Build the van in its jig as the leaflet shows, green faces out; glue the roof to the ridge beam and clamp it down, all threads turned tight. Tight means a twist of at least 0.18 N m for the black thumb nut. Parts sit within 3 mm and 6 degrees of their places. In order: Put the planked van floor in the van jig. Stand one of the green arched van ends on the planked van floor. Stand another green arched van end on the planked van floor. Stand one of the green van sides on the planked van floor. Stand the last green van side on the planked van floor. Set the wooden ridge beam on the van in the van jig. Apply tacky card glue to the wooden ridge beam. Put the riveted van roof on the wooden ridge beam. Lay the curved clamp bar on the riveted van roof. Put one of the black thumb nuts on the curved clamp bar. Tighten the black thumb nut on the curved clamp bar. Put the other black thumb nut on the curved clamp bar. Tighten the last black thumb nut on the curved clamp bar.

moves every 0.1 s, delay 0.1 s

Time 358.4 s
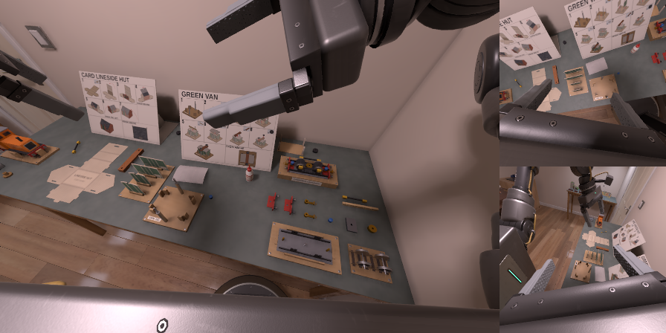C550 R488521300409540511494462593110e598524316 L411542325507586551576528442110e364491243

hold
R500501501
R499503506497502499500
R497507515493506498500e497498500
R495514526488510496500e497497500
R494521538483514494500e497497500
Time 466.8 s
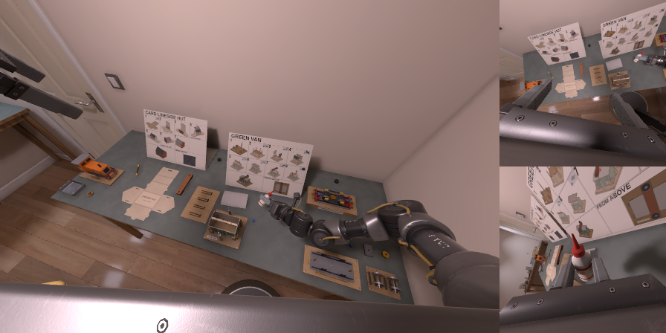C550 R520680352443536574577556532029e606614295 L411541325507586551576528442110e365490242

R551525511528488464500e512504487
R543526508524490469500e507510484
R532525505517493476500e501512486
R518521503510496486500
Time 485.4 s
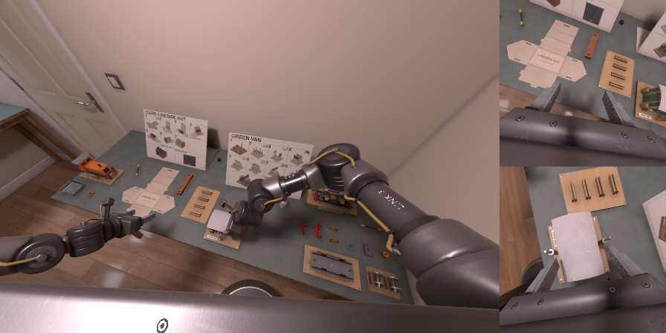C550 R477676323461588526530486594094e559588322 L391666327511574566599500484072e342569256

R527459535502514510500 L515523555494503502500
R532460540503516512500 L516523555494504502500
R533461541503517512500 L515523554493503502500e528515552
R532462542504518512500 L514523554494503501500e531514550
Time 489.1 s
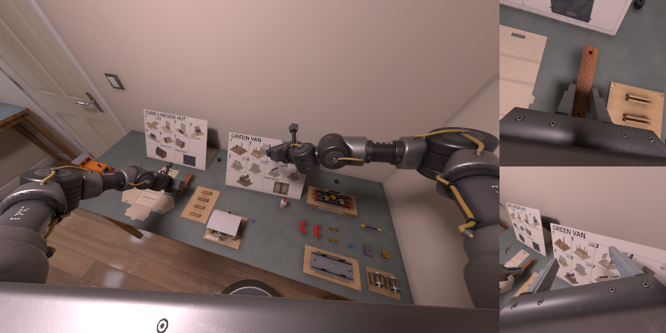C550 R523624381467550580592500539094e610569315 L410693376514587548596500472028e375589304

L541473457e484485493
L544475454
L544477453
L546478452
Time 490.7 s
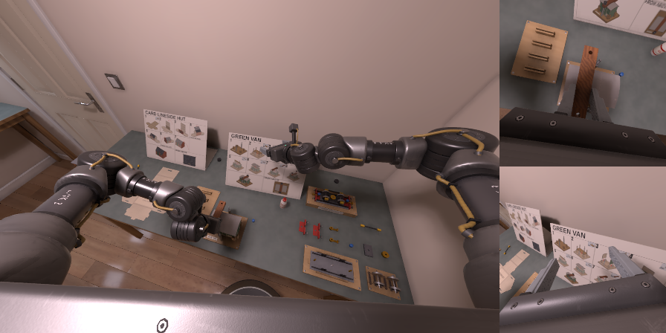C550 R523623381467550580592500539094e610569315 L463671321514587548596500472028e400592319

L500500500500501500500
hold
hold
L500500499
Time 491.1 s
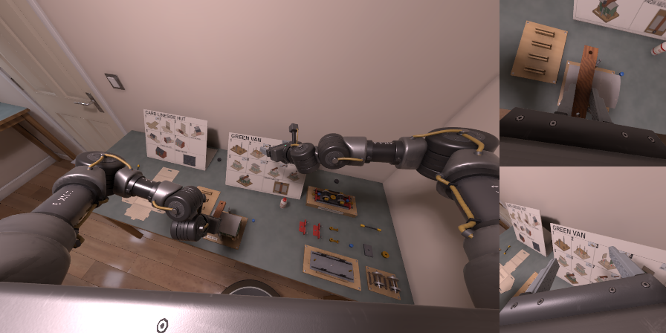C550 R523623381467550580592500539094e610569315 L463671321515587548596500471028e399592319

hold
hold
L506501499e516497507
L513502497e532493514
L517503497500499501500e543492519
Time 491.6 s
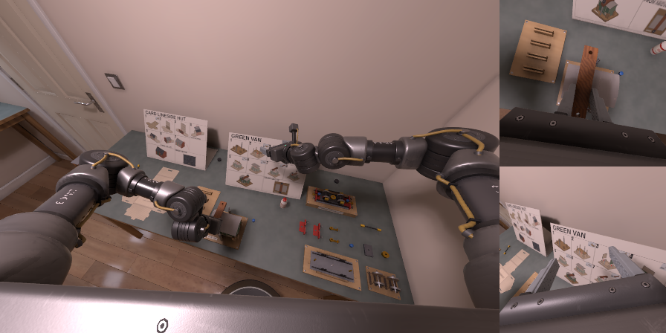C550 R523623381467550580592500539094e610569315 L465671321515586548596499471028e401591320

L516502498e542490517
L510503498e528494510
L504503499
L500503499
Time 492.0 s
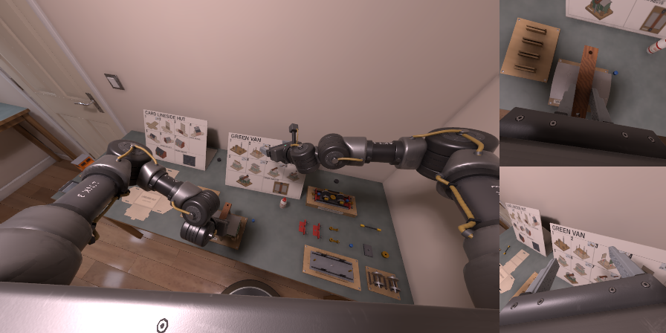C550 R522624381467550580592500539094e609569315 L469673320514587548596500472028e415588325

L499503499
L500504499
L501504500
L500504500
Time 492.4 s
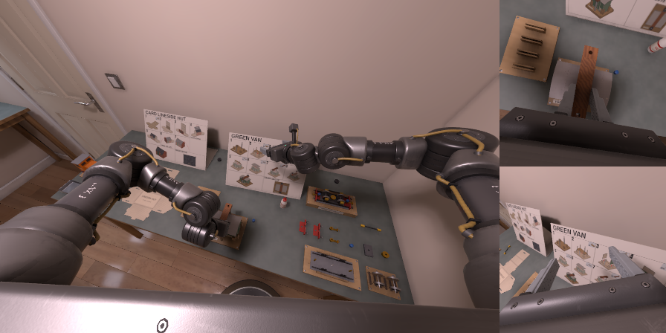C550 R523623381467550580592500539094e610569315 L470674319514587548596500472028e416589325

L500503500
hold
hold
hold
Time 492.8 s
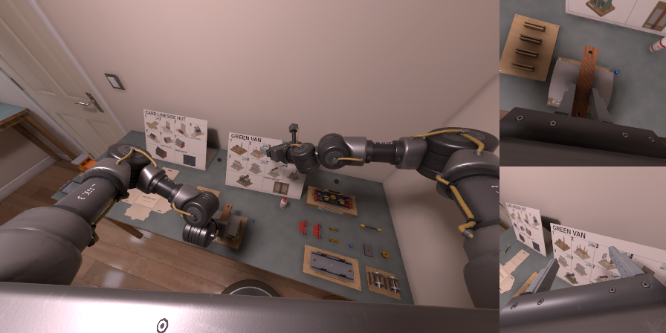C550 R523623381467550580592500539094e610569315 L470675319514587548596500472028e415590324

hold
L500504500
L500509500
L500512500
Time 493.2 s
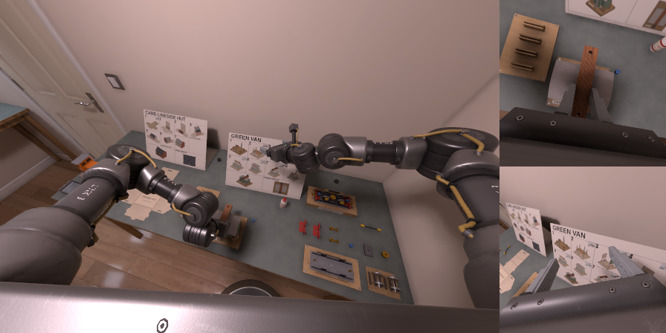C550 R523623381467550580592500539094e610569315 L470676320514587548596500472028e414591324

L499511499
L499508499
L500506500
hold
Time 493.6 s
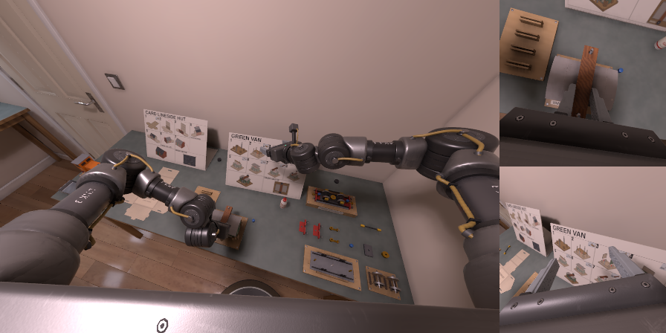C550 R523623381467550580592500539094e610569315 L470680319514587548596500472028e411593322

L500501500
hold
hold
L499501500499500500515
hold
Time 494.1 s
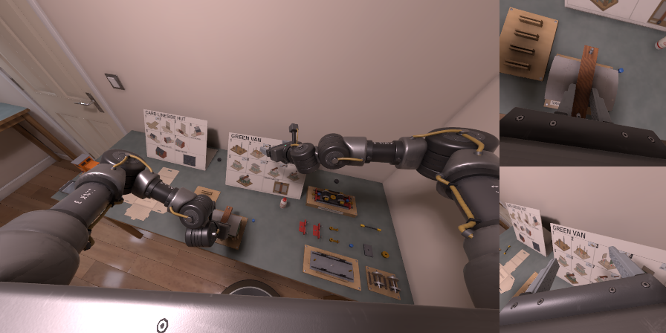C550 R523623381467550580592500539094e610569315 L470681320514587548596500472028e410594322

L500501500500500500500
hold
L500498499
L500491499
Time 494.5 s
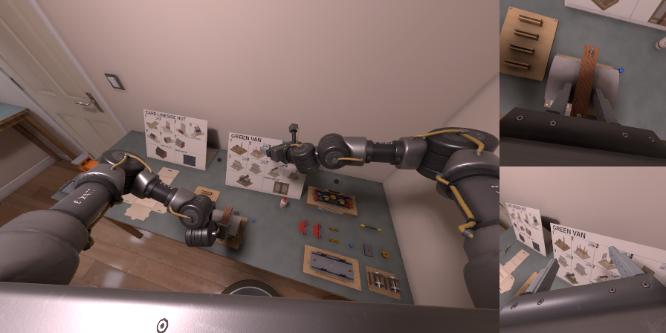C550 R523624381467550580592500539094e610569315 L470681320514587548596500472043e410594322

L499483501500500500503
L491478512501498500500
L480476525503495500500
L468480538504492499500
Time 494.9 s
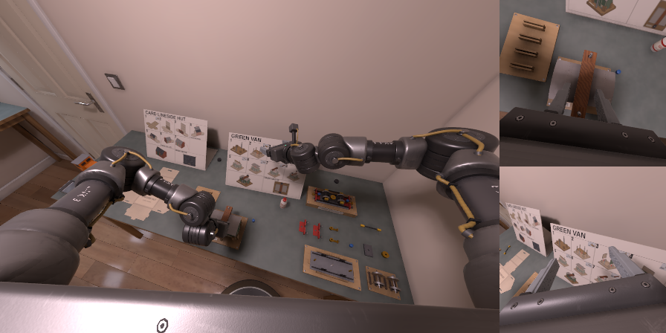C550 R523623381467550580592500539094e610569315 L468675321514586548596500473046e410591323

L460486547505491499500
L455491552506490499500
L455493552506490499500
L456493553506490499500e461484481
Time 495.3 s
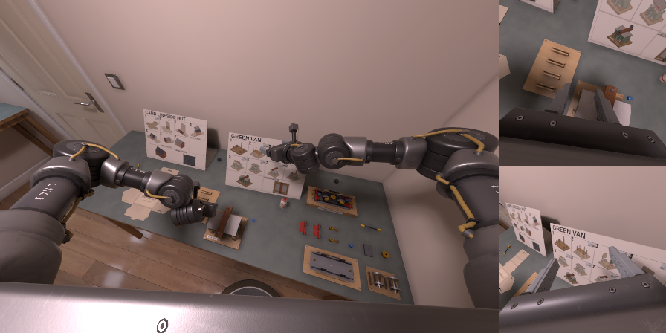C550 R523623381467550580592500539094e610569315 L454669338508583555599501485046e391582318

L457494552507490499500e471485485
L456496553507489499500
L456497552506490500500
L456497551506490500500
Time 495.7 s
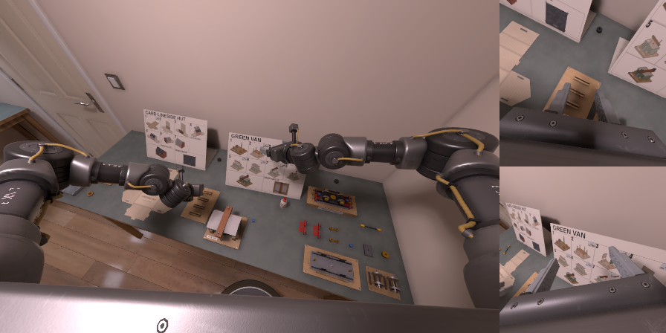C550 R523624381467550580592500539094e610569315 L435667360500578563600500500046e378577312

L457498549506490500500
L463499542506491500500
L472499532504493501500
L485500518
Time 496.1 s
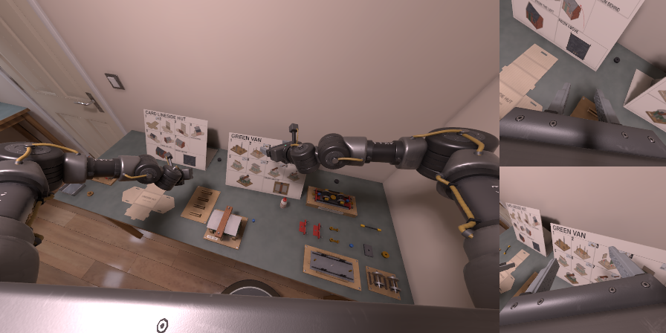C550 R523623381467550580592500539094e610569315 L418666380491573568599499513046e375576310

L495500506501499500500
hold
L500500499
hold
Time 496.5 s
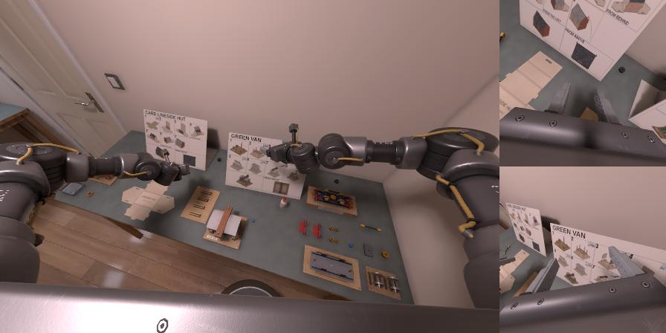C550 R523624381467550580592500539094e610569315 L414666384489571569599500516046e375576310

B503500495
B511500481
R502501501 L502500501 B521499463
B528499449
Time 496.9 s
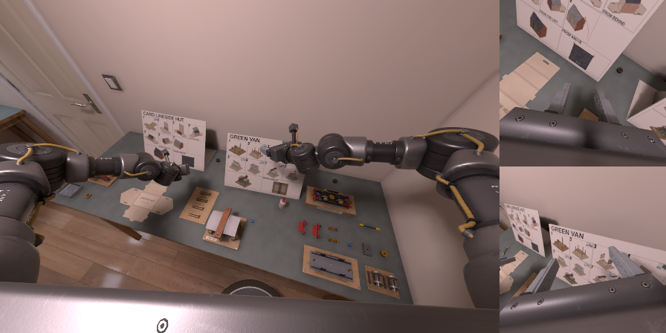C550 R523623381467550580592499539094e611570317 L414666385489571570599499516046e376576311

R505503505 L505502505 B530499447
B527499455
B518499470
R497496494 B507500487
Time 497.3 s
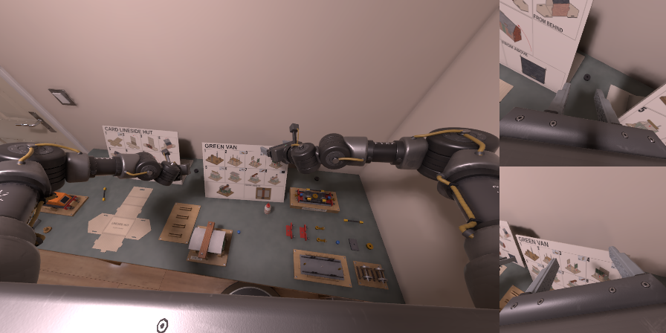C550 R523624380467551580592500539094e609569313 L414666384489572569599500516046e375576308

R495496493 L495497493
L495497493
hold
hold
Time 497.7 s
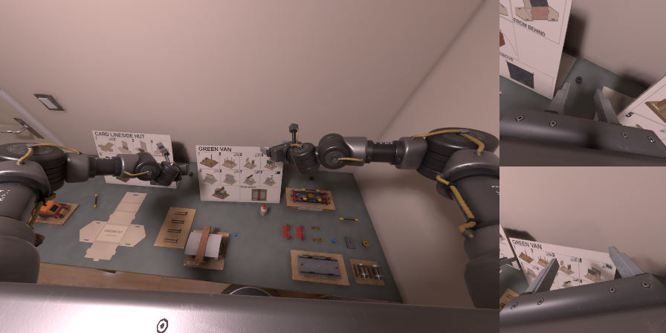C550 R523623381467550580592500539094e611570316 L414666385489571569599500516046e376576311

hold
hold
hold
hold
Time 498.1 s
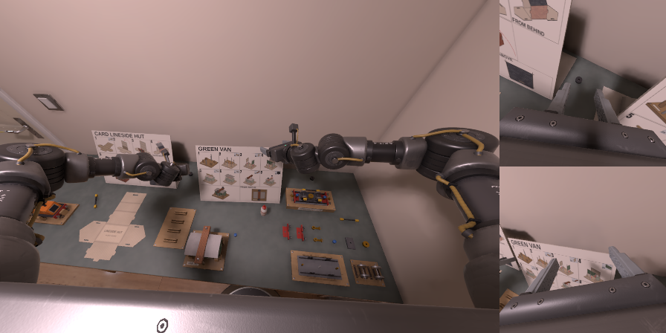C550 R522624381467550580592500539094e609569314 L414666384489571569599500516046e375576309

hold
hold
L499512510
L497523519
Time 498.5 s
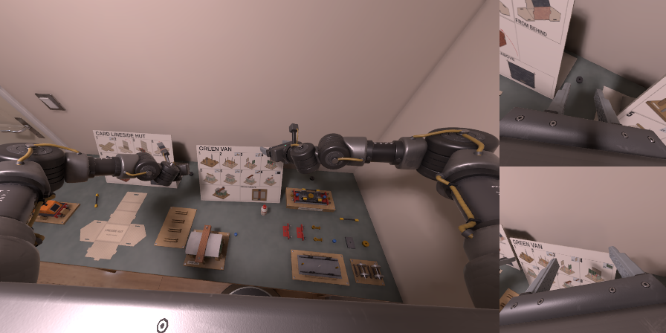C550 R523623381467550580592500539094e610569316 L414666385489571569599500516046e376576310

L495530523
L494531524
L494532525
L495532526
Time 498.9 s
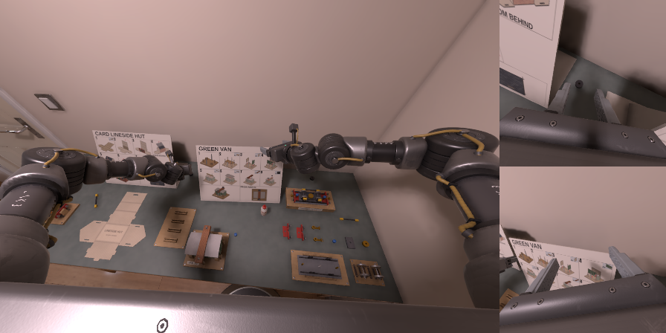C550 R523624381467550580592500539094e610569315 L412677393489571569599500516046e383583313

L496529523
L496524519
L497516512
L498508506
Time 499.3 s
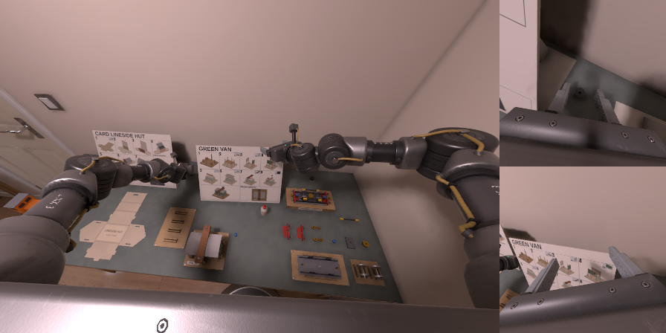C550 R523624381467550580592500539094e610569315 L410689402489572569599500516046e394593315

hold
L500500500
hold
hold
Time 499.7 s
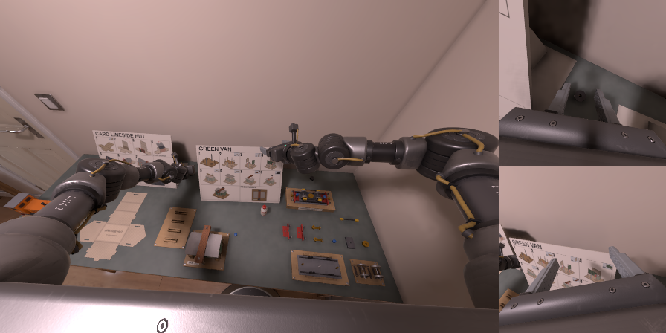C550 R523623381467550580592500539094e610569315 L410691404489571569599499516046e397596316

hold
L501511500501499501500
L501522500
L502526500
L501521501
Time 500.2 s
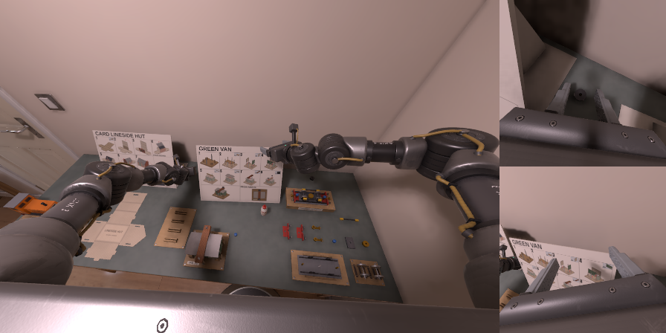C550 R523624381467550580592500539094e610569315 L410697405488571570599500517046e404602315

L501514500
L500509499500500500460
L499504499500500500460
L499501500500500500460
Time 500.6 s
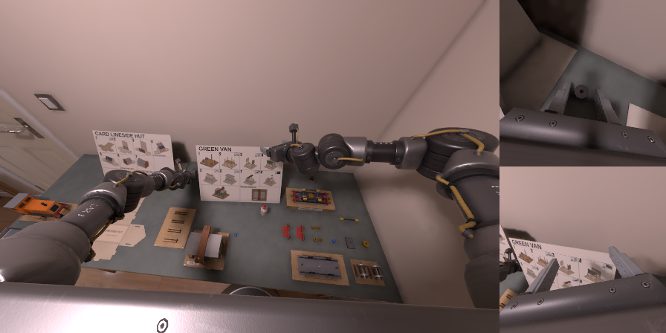C550 R523624381467550580592500539094e610569315 L410702404488571570599500517045e408606314

L500499500501500500470
hold
L500500500500500500500
hold
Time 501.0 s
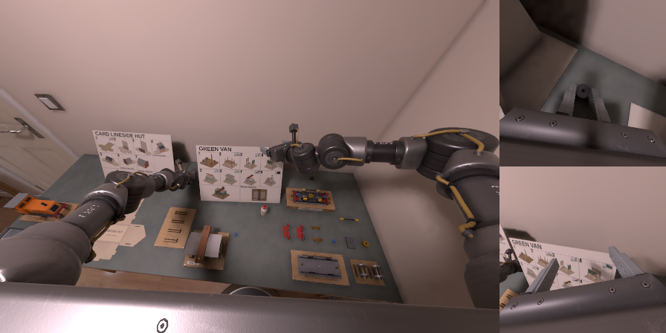C550 R523624381467550580592500539094e610569315 L410702404488570570599500517025e408607314

hold
hold
L501488492
L503475484
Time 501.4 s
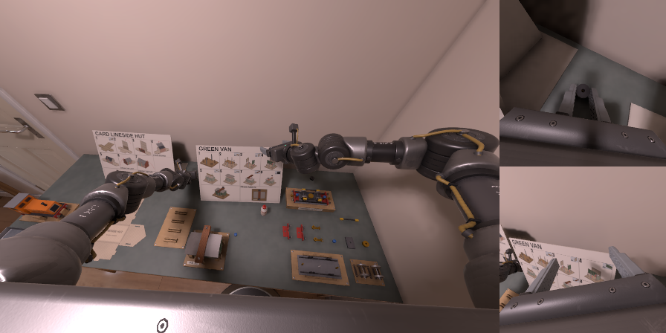C550 R523624381467550580592500539094e610569315 L410702404488571570599500517025e408607314

L502465478e454461503
L503462475
L503461474
L504461475
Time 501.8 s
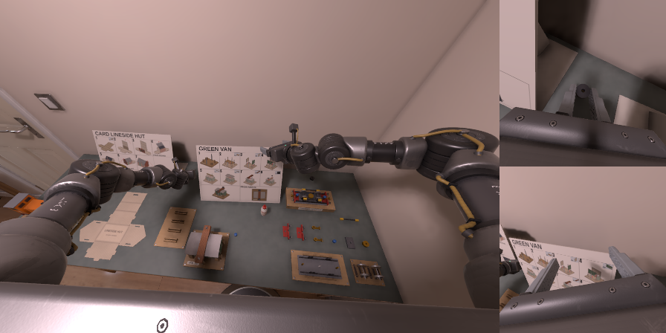C550 R523623381467550580592500539094e610569315 L412688395488570570599500517025e388590314

L505461476
L505461476
L506462475500502500500
L508463472500505500500
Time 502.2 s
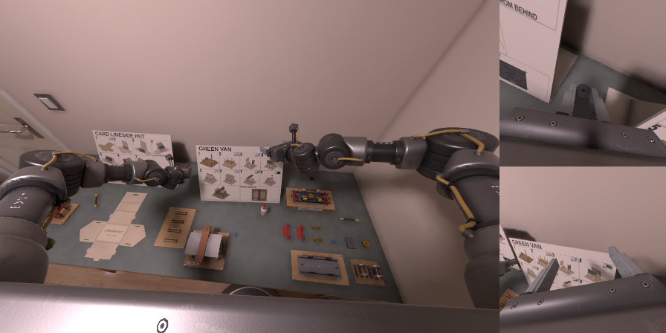C550 R523624381467550580592500539094e610569315 L413674387488570570599500517025e379582311

L518474462500512500500
L528486451500520500500e477488482
L534497444499525500500e478499478
L535502443499526500500e479509474
